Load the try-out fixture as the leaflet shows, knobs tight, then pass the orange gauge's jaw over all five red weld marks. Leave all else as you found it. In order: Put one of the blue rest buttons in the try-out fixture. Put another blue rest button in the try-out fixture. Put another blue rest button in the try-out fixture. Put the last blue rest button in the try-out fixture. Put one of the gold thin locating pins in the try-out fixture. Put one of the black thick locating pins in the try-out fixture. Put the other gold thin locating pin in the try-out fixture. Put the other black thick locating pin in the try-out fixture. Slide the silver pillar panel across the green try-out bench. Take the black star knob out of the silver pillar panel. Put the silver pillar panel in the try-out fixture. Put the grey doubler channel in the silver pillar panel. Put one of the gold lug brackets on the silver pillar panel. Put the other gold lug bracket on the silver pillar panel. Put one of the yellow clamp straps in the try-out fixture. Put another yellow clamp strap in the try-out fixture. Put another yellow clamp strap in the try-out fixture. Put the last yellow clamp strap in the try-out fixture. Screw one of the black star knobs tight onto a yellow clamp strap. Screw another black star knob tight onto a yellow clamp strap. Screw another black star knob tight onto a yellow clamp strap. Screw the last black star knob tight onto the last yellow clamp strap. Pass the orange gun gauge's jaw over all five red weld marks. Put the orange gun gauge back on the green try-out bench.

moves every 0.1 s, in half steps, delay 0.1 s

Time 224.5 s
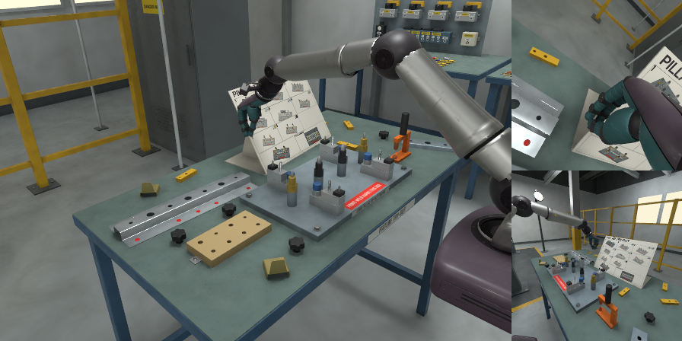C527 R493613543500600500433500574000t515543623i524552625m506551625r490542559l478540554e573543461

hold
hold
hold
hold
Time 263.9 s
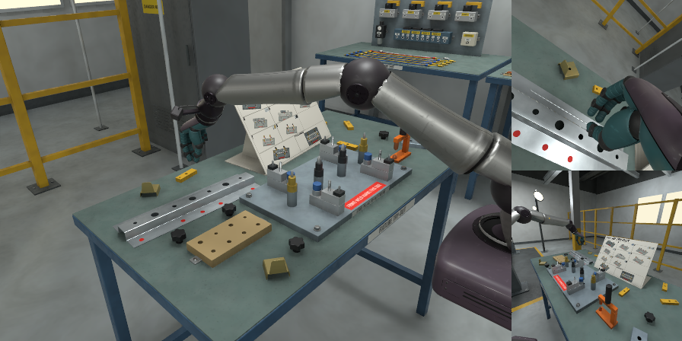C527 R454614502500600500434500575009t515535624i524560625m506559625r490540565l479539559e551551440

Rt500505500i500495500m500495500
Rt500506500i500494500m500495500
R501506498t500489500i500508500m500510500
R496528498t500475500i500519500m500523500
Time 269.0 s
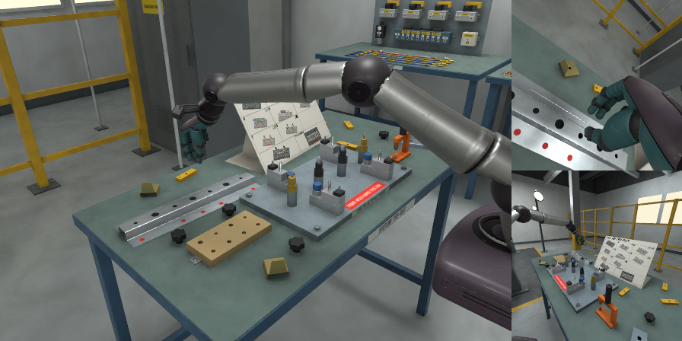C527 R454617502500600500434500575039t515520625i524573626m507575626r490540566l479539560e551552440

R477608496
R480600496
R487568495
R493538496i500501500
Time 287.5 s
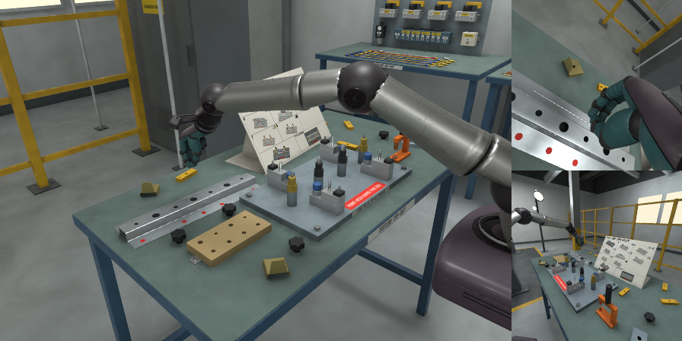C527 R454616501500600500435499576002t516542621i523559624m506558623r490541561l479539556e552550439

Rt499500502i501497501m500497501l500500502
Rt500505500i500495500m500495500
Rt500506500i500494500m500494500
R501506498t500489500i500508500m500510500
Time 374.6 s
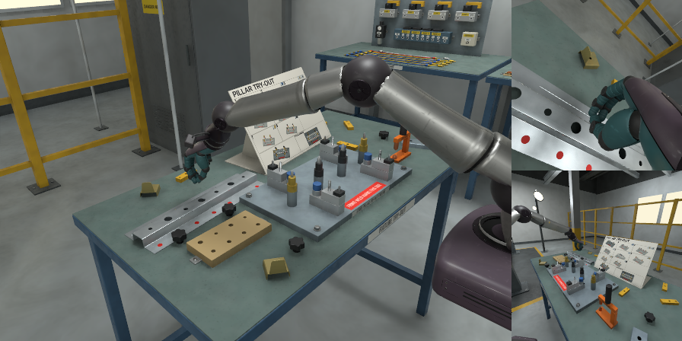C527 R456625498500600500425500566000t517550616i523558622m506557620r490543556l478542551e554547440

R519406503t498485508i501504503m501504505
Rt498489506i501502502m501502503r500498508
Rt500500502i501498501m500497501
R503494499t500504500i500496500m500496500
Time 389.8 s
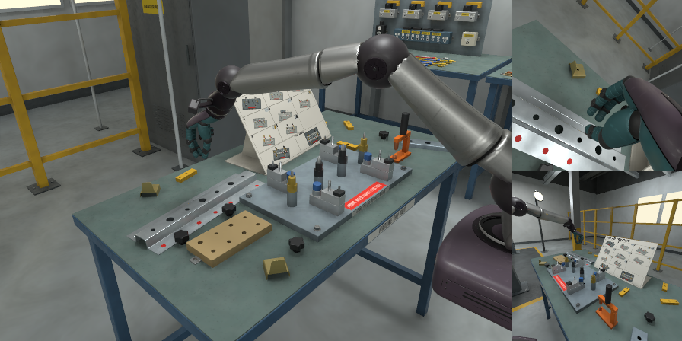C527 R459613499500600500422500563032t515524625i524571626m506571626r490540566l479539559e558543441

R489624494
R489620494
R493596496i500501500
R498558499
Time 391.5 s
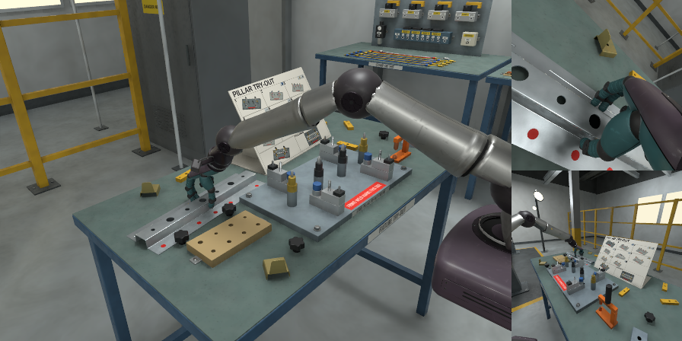C527 R456649498500600500421500562048t515515624i524578626m506578625r490540566l479539559e549558444

R503502499t500504500i500495500m500495500
Rt500504500i500495500m500498500
Ri500498500
Rt501515498i499493499m500492498r500500497l501501498
Rt502527493i499487497m500487496
Rt502530491i499484496m499485495r500500497l501500497
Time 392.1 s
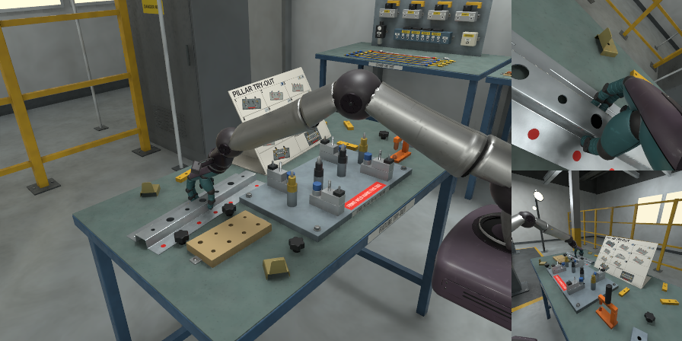C527 R456649498500600500421500562041t515519624i523575626m506575625r490540565l479539559e549558444

Rt503531491i499482496m499483495r500500497l500500497
Rr500500497
Rr500500497l500500498
Ri498483496r500500497l501501498
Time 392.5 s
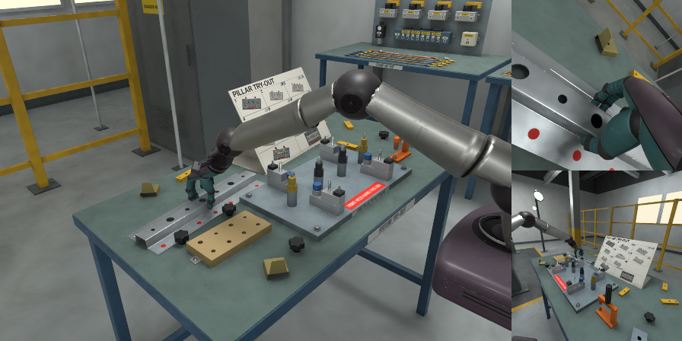C527 R456649498500600500421500562040t515519624i524574625m506574625r490540561l479540555e549558444

hold
Rr500501497l500501498
R503496499
R503484499
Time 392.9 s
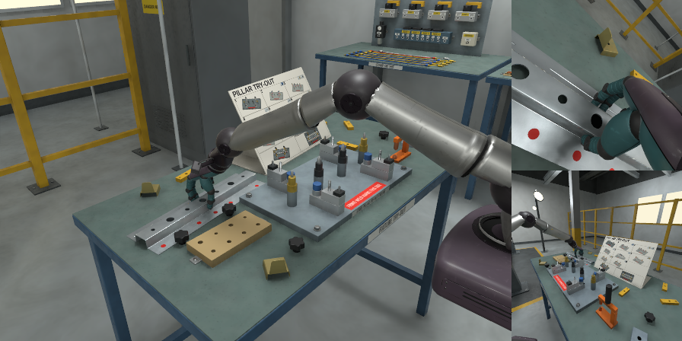C527 R456649498500600500421500562040t515519624i524574625m506574625r490541558l479541553e549558444

R503456499r500501499l500501498
R504420500
R504368500
R508326502r499501499
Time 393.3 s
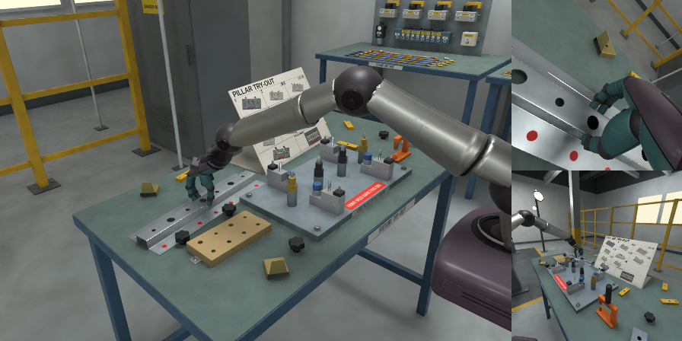C527 R456640498500600500421500562005t517541619i523561623m506561622r490542557l478542551e552553443

R514332503t501513495i499491498m500491498
R518334505t497483508i501508504m501506505r500499504l501498504
R519376503t497484508i501505503m501504505r500498510l501497509
R515424501t498489506i501502502m500501504
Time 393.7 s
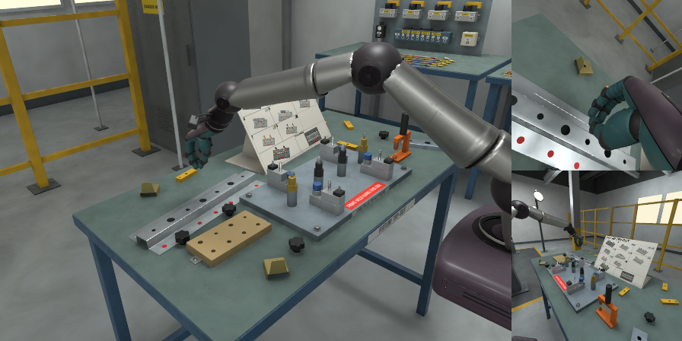C527 R458614499500600500421499562011t516536623i523563625m506561625r490540561l479540555e558543441

Rt499501502i501497501
Rt500505500i500496500m500495500
Rt500506500i500495500m500494500
Rm500497500
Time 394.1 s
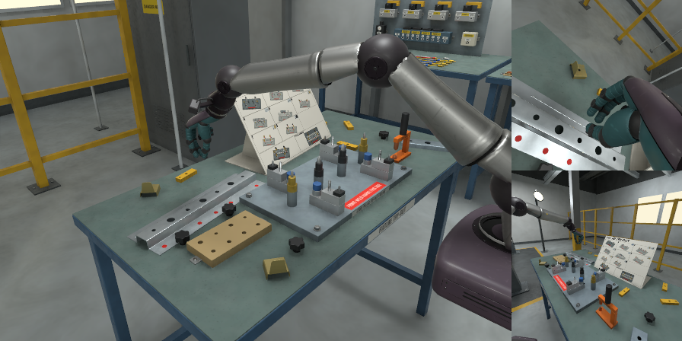C527 R459611499500600500421500562004t515538625i523559625m506556626r490540566l479539560e559541441

R503514499t500485500i500511500m500515500
R499542497t500475500i500523500m500523500
R495580497t500471500m500526500
R491614495t500481499i500517499m500518499
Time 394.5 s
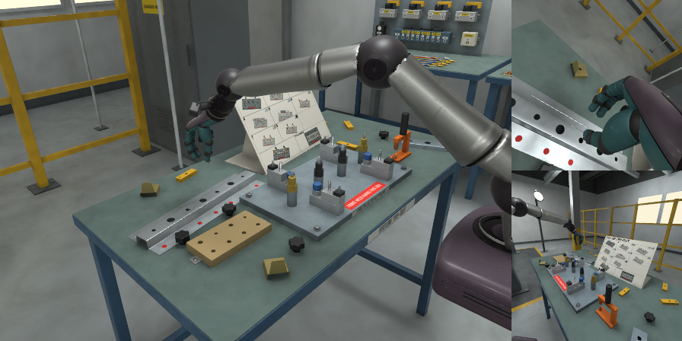C527 R459616498500600500421500562044t515517625i524577626m506576626r490540566l479539560e558543441

R491622495500498500500
R493614496i500505500
R496584495t500498500
R499548497
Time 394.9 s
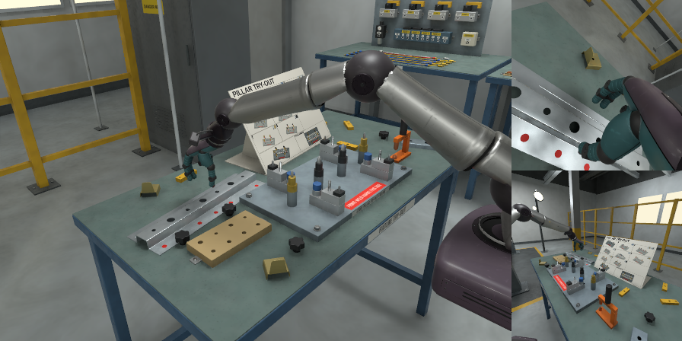C527 R457634498501600500421501561063t515508624i524586625m506586625r490540566l479539560e553550443

hold
hold
hold
R503502499t500502500i500499500m500499500
R502522501t500504500
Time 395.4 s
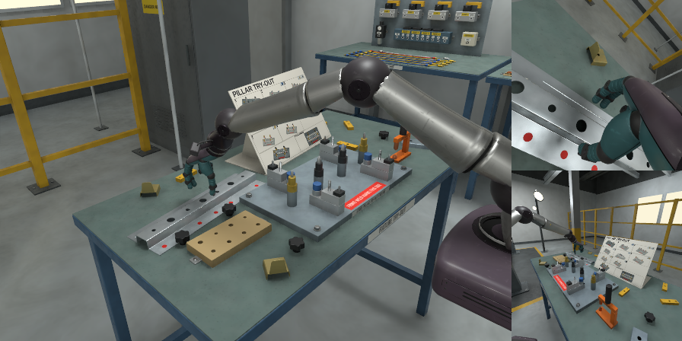C527 R457637498500600500421500561064t515507624i524586625m506586625r490540566l479539560e552552443

R502546501t501511500i500495500m500495500r500500498l500501498
R502564501t500504500i500498500m500498500r501500500l500501500
R502566501t500509500i500494500m500495500r500500498l500500499
R503550499t499503500i500495500m500495500r500500501l500500501
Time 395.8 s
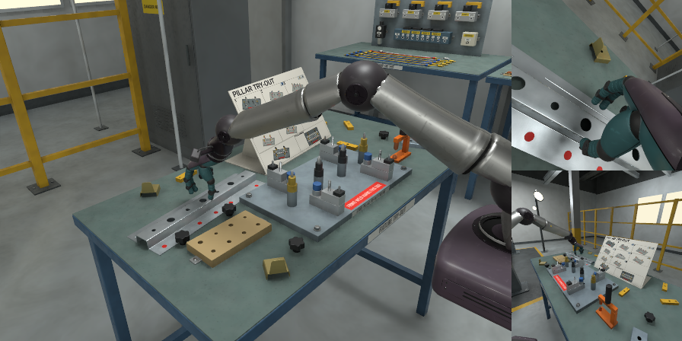C527 R457644498500600500421500561053t515514624i524582625m506583625r490540565l479540559e550556444

R503530499t500503500i500495500
Rt500498500i500495500m500495500
Ri500495500m500495500
Ri500495500
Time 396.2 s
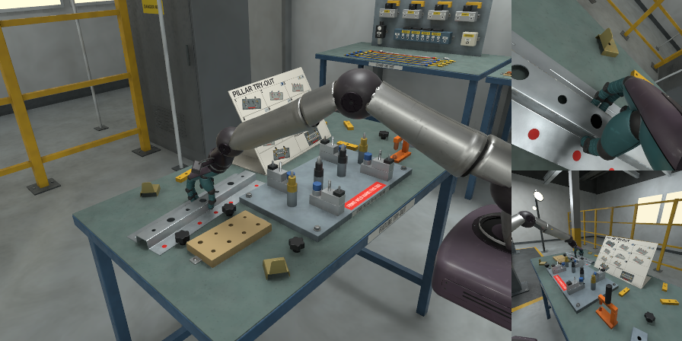C527 R457649498500600500421500561045t515516624i524576625m506576625r490540566l478539560e550558444

R504500500t500502500i500499500m500499500
Rt501514498i499494499m500495499r500500499l501500499
Rt502526495i499488498m500489497r500500497l501500497
Rt502531491i498484496m500485495
Rt502529492r500500497l500500497
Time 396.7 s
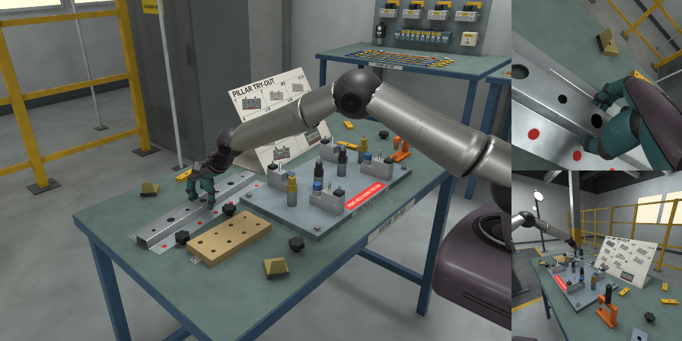C527 R457649498500600500421500561040t515519624i524574626m507574625r490540563l479540557e550558444

Rt502531491i498481496m499483495r500500497l500500498
Rl500500498
Ri499482496r500500497l501501498
hold
Rr500501497l500501498
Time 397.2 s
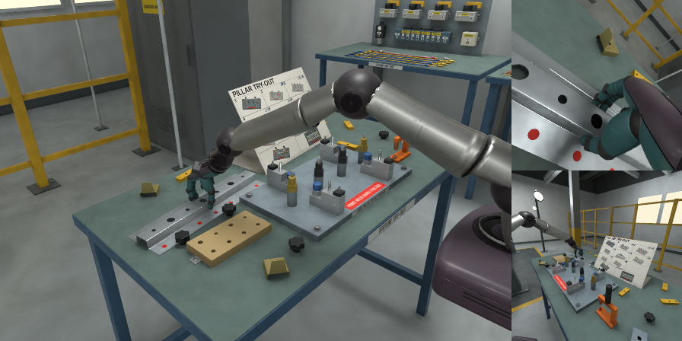C527 R457649498500600500421500561040t515519624i524574626m506574625r490540559l479541554e550558444

R503496499
R503488499
R503464499r500501498l500501498
R504432500
R506384501
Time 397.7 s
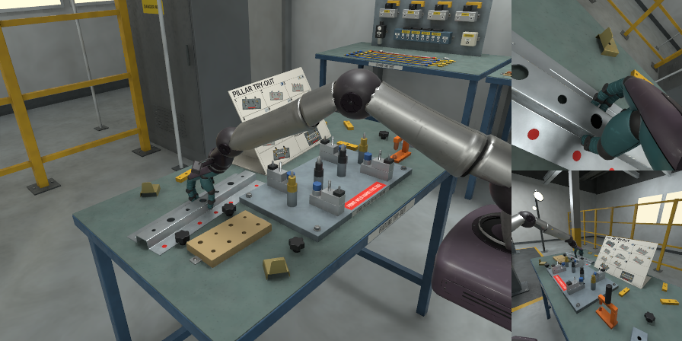C527 R457649498501600500421501561040t515519624i524574626m506574625r490541557l478542551e550556444

R506338501t503531491r499502499
R513334501t502519493i499489497m500490497
R517334502t501508498i499493499m500493499
R519358503t498485508i501504503m501504505r500497511l501497509
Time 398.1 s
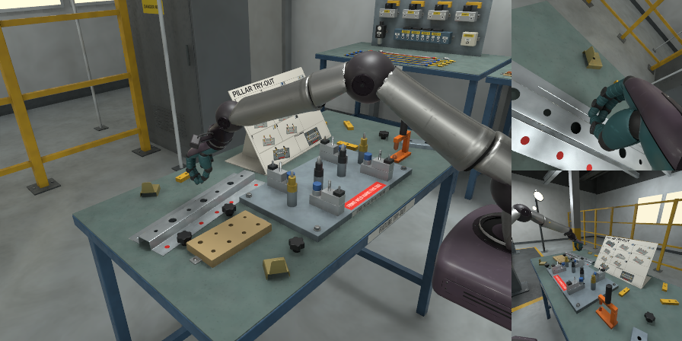C527 R458626498500600500421500561000t517549617i523557622m506556620r490543556l478542551e556545442

R517406502t498486507i501503503m500504505
Rt499491506i501501502m500502504
Rt500501502i500497501m500497501
Rt500504500i500495500m500495500
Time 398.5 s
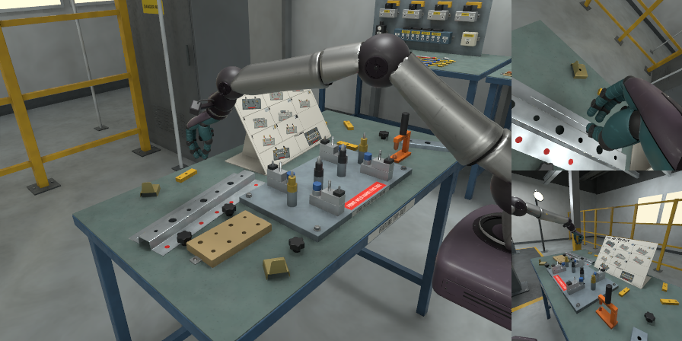C527 R460611498500600500421500561007t515536624i524559625m506558625r490540566l479539560e559541441

R503498499t500502500i500498500m501500500
R503518499t500484500i500513500m500515500
R499544497500498500500t500473500i500525500m500523500
R496584498t500471500m500525500
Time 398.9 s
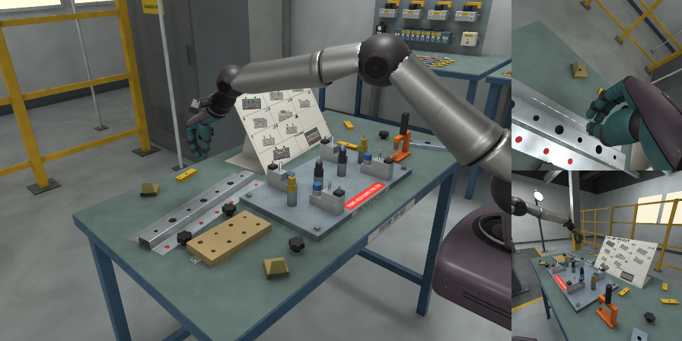C527 R459612498500600500421500561018t515531625i524563626m507565625r490540566l479539560e559542441

R493616496500496500500i500518500m500517500
R491624495
R493614496499496502500
R497578496
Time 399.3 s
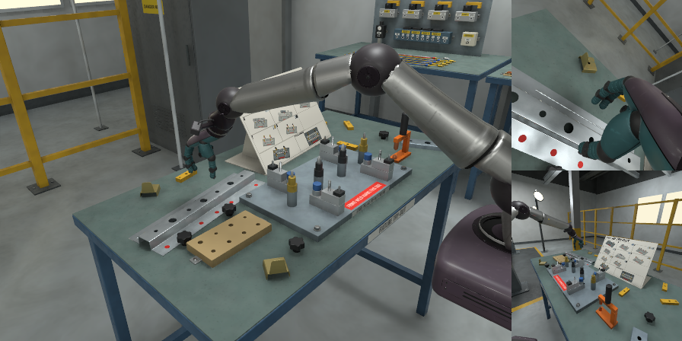C527 R458629498501600500420501560063t515507625i524586626m507586625r490540566l479539560e555549443

R501542498
R503516499
hold
hold
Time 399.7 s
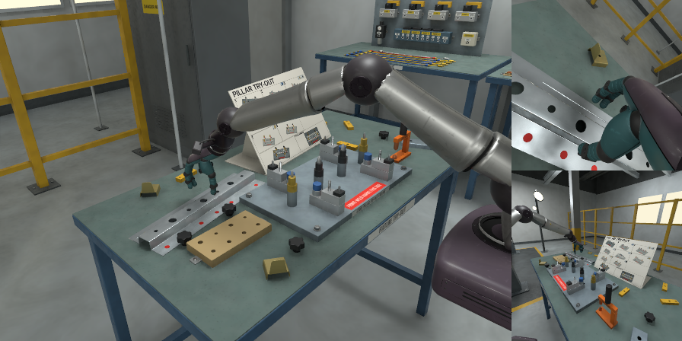C527 R457637498500600500419500559064t515507625i524587626m507586625r490540566l479539560e553551444

hold
R502522501t500502500m500497500
R502546501t500504500i500497500
R502566501503500499500
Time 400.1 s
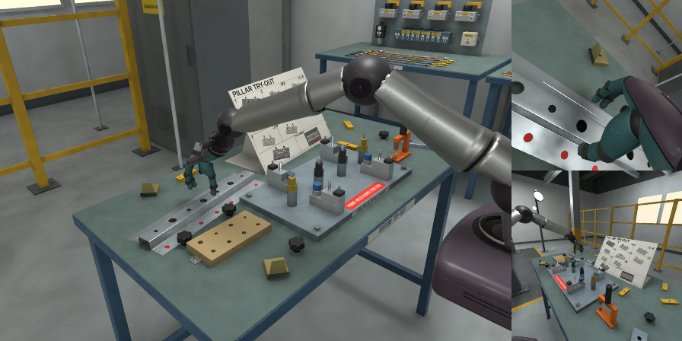C527 R457638498500600500419500559063t515508625i524586626m507585626r490540566l479539560e553552444

R502566501t500503500m500495500
R503550499t500503500i500496500m500495500
R503530499t500503500m500495500
Rt500504500i500496500m500495500
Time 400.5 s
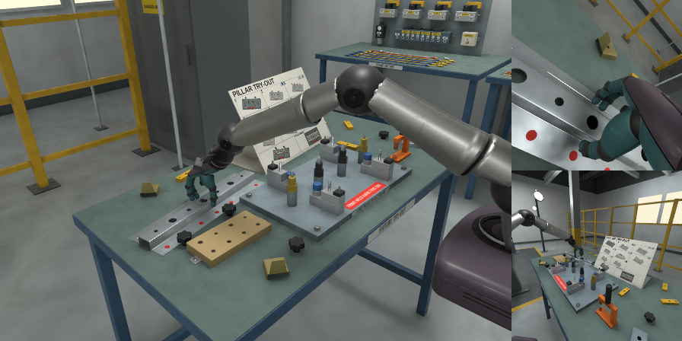C527 R457648498500600501419500559054t515512625i524582626m506579626r490540566l479539560e550557445

Ri500495500m500494500
Rt500504500i500494500m500495500
Rt500504500i500494500m500499500
Rt500504499i500493499
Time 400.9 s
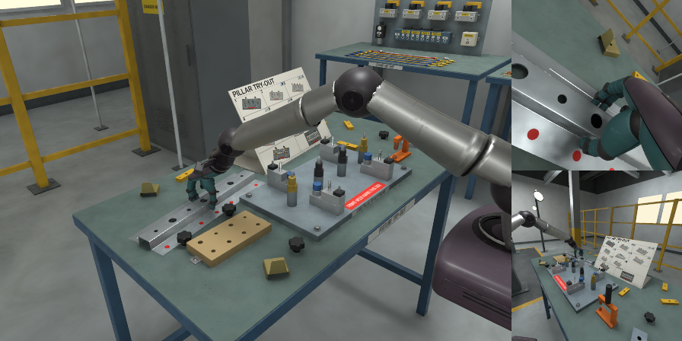C527 R457649498500600501419500559044t515516625i524576626m507575626r490540566l479539560e550557445

Rt500505499i500496499m500496499r500500499
Rt501516497i499491498m499490497r500500498l500500498
Rt502527493i498485497m499484495r500500497
Rt503531491i498483496m499483494r500500497l501500497
Rt503531491i498483496r500500497
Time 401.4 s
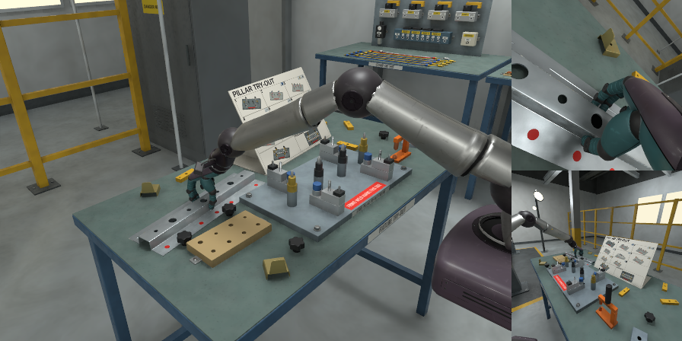C527 R457649498500600501419500559040t515519624i524574625m506574625r490540564l479539557e550557445

Rr500500497l501501497
Rr500500497
Rr500500497l500500498
R503494499i499482496r500501497l500500498
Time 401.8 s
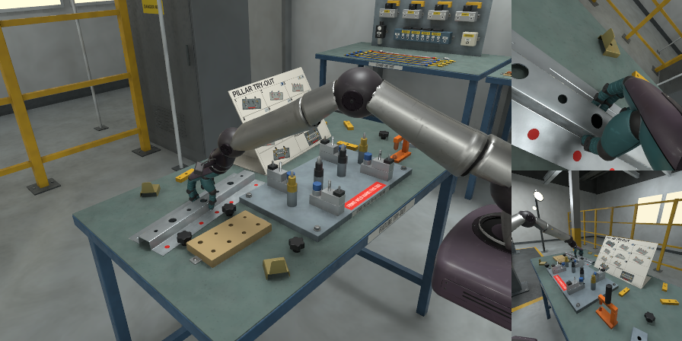C527 R457649498500600501419500559040t515519624i523574625m506574625r490540560l479540554e550557445

R503488499
R504464500
R504430500m500483494r500501498l500501498
R504382500
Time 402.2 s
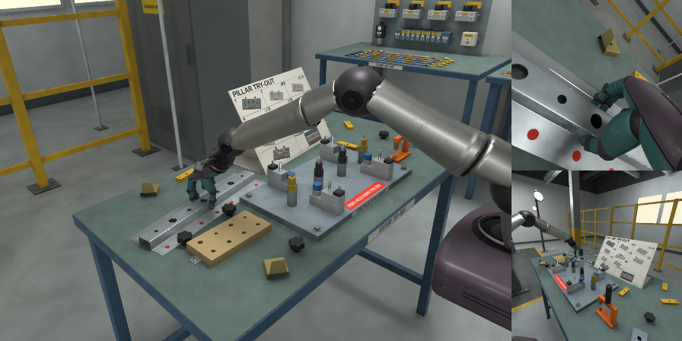C527 R457647498501600501419500559039t515519624i524572626m506573625r490541558l479540552e551555444

R506342501499500502500
R513336501t501515495i499490497m500490498r500501499l500501499
R517332502t500507499i499493499m500493500r500502499
R520358504t498485508i501505503m500505505r500499510l501498509
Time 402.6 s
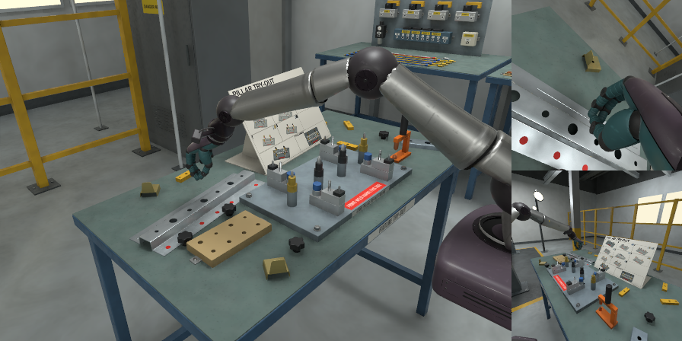C527 R458622498500600500419500559000t517548617i523556622m506554620r490542556l478541551e557545443

R517406502t498486507i501503503m500504505
Rt498491506i501501502m500502504
Rt499501502i500498501m500498501l500500502
Rt500505500i500495500m500495500
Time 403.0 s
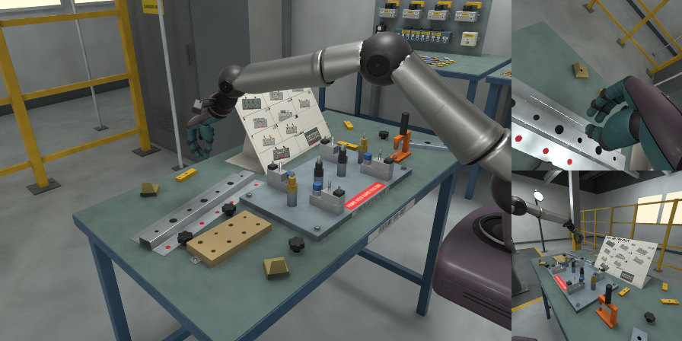C527 R460611498500600500419500559006t515536625i524558625m506557625r490540566l479539560e560541442

R503498499t500502500i500499500m501500500
R503518499t500484500i500514500m500515500
R499546497t500472500i500525500m500523500
R495584497t500472500m500526500
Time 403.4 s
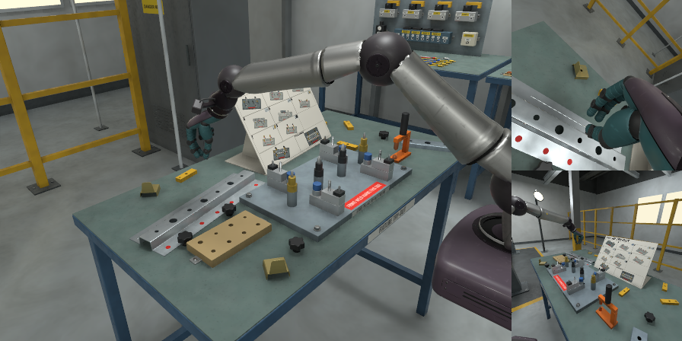C527 R460613498500600500419500559030t515525625i524570626m506569625r490540566l479539560e560541442

R491616495500498500500i500517500m500517500
R491624495m500509500
R493614496
R496578498
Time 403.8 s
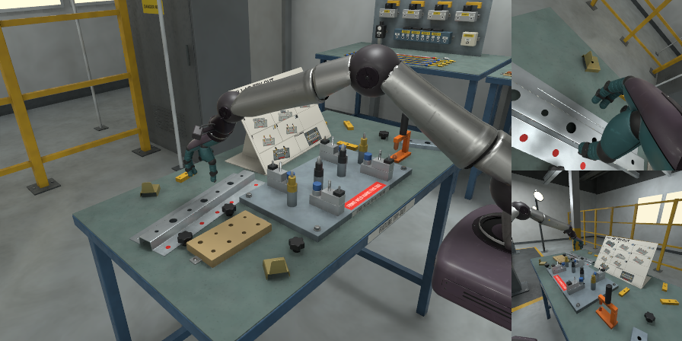C527 R458631498500600500419500558064t515507625i524586626m506586625r490540566l479539560e555548444

R501544498
hold
R503504499
hold
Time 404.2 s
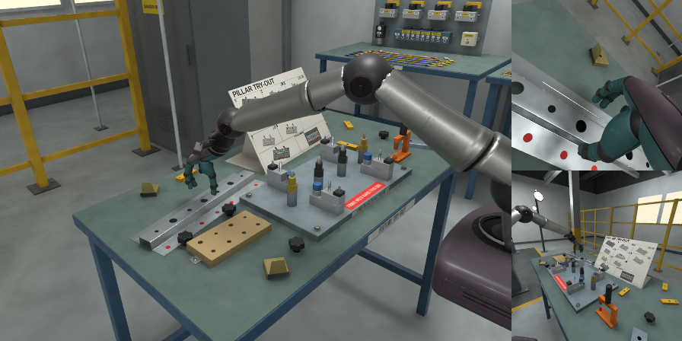C527 R458637497500600500419500558064t515507625i524587626m506586625r490540566l479539560e554551444

hold
R502522501t500502500m500498500
R504546502t500504500i500497500m500497500
R504566502
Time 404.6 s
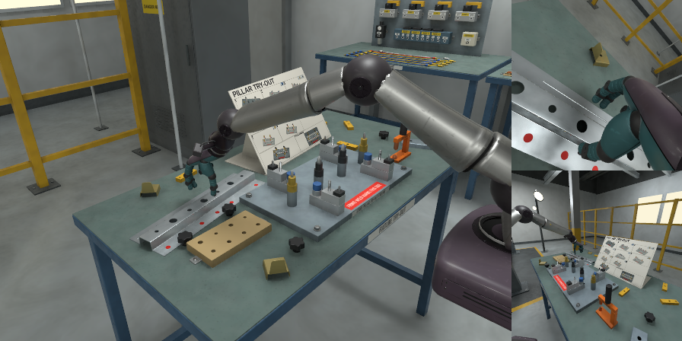C527 R457640497500600500419500558061t515509625i524586626m506584625r490540566l479539560e553552444

R504566502t500504500i500497500m500495500
R503550499t500503500i500496500m500495500
R503530499t500504500m500495500
Ri500496500m500495500
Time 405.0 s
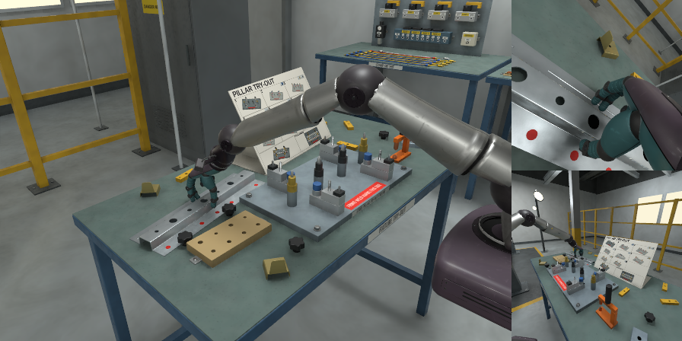C527 R457649498500600500419500558052t515513625i524581626m506579626r490540566l479539560e551556445

Rt500504500i500495500m500495500
Rt500504500i500494500m500495500
Rt500504500i500494500m500499500
Rt500505500i500494500
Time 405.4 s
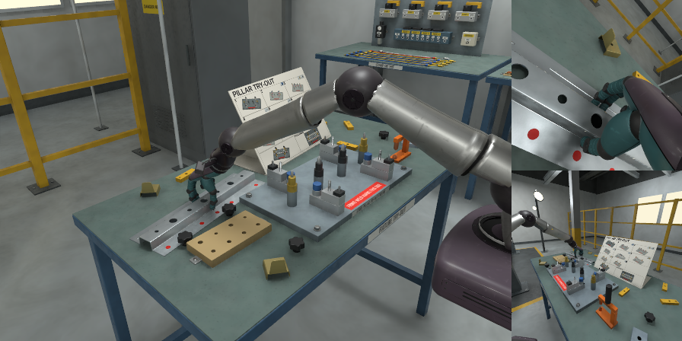C527 R457649498500600500419500558044t515517625i524575626m506576626r490540566l479539560e551557445

Rt500506499i500496499m500496499l500500499
Rt501518496i499491498m500489497r500500497l500500498
Rt502529492i498485496m499484495l501500497
Rt503531491i498484496m499483494r500500497
Rt503532491i498482496m499482494r500500497l501501497
Rr500500497
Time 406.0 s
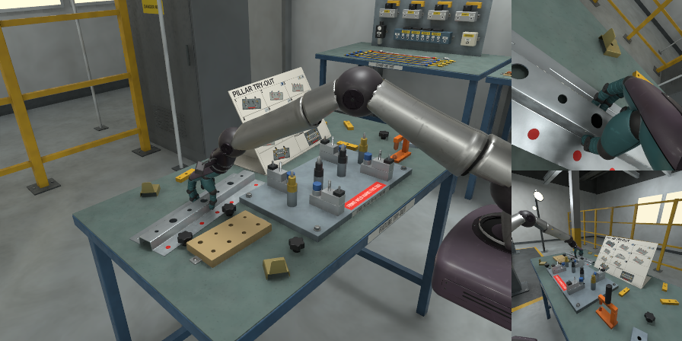C527 R457649497500600500419500558040t515519624i524574625m506574625r490540563l479539557e551557445

Rr500500497l500500498
Rr500500497l500500498
R504496500
R504488500r500501497l500501498
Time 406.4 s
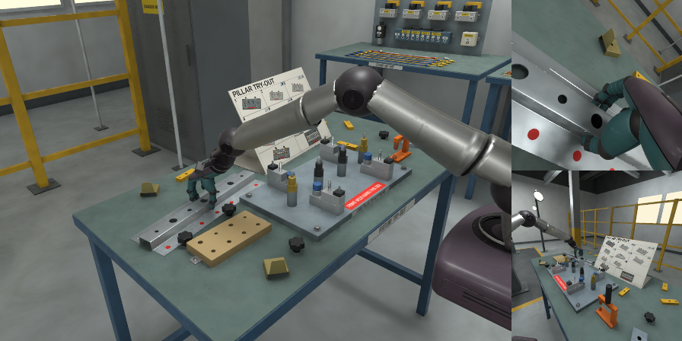C527 R457649498500600500419500558040t515519625i524574625m506574625r491540559l479540554e551557445

R504464500
R504432500
R504384500r499501499l500501499
R506342501
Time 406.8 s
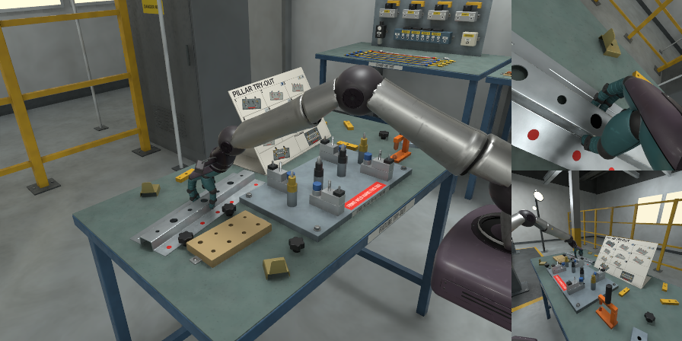C527 R458645498501600500419500558033t515523624i523571625m506571625r491541557l479540552e553552444

R513334501t502518493i499489497m500489497r499501499l500501499
R516334504t500507498i500493499m500494500r500501499
R520358504t497485508i502504504m501505506r500498510l501498508
R517406502t498486507i501503503m501504505
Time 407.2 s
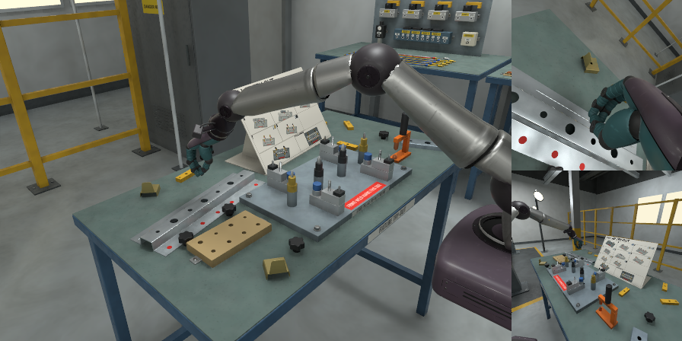C527 R459619498500600500419500558000t517548618i523557623m506554621r490542556l478542551e559542442

Rt498491505i501500501m500501503
Rt500502501i500495500m500496501
Ri500495500m500496500
Rt500504500i500495500m500495500
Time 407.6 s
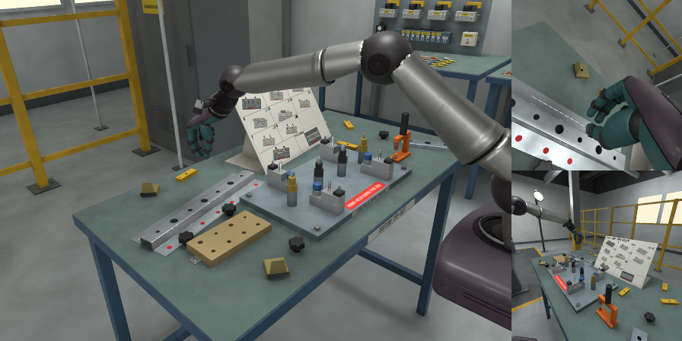C527 R460611498500600500419500558003t515538624i524557625m506556625r490540566l479539559e560540442

R503510499t500487500i500511500m500513500
R501536498t500474500i501525500m500523500
R496572498t500469500i500524500m500528500
R493606496500498500500i500520500m500520500
